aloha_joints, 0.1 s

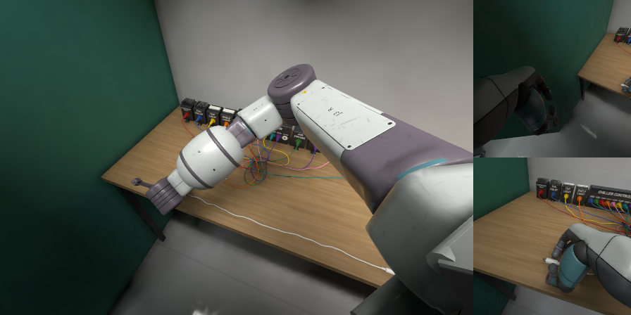R joints 103 23 -120 107 -150 82 -17, 685 2 1, 32 29 -90, 65 -76 -1, 6, tips 24 40 133, 27 77 135, 9 55 92. L joints 113 87 -67 124 88 -87 51, 539 419 440, -14 -17 -98, -97 -20 17, 6, tips 24 -40 133, 26 -77 135, 9 -54 93. Torso joints 492. Base. Head -27 47. Camera 180 -36 657, 61 -31 -73, -45 -89 0
[1.965, 1.521, -1.162, 2.163, 1.529, -1.522, 0.897, 0.05, 0.024, -0.040, 0.133, 0.026, -0.077, 0.135, 0.009, -0.054, 0.093, 1.803, 0.399, -2.097, 1.876, -2.610, 1.433, -0.299, 0.05, 0.024, 0.040, 0.133, 0.027, 0.077, 0.135, 0.009, 0.055, 0.092, 0.492, 0.000, 0.000, 0.000, -0.470, 0.821]

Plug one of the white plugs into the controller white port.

[1.963, 1.520, -1.164, 2.161, 1.528, -1.520, 0.897, 0.05, 0.024, -0.040, 0.133, 0.026, -0.077, 0.135, 0.009, -0.054, 0.093, 1.797, 0.397, -2.100, 1.868, -2.615, 1.429, -0.296, 0.05, 0.024, 0.040, 0.133, 0.027, 0.077, 0.135, 0.009, 0.054, 0.092, 0.492, 0.000, 0.000, 0.000, -0.470, 0.821]
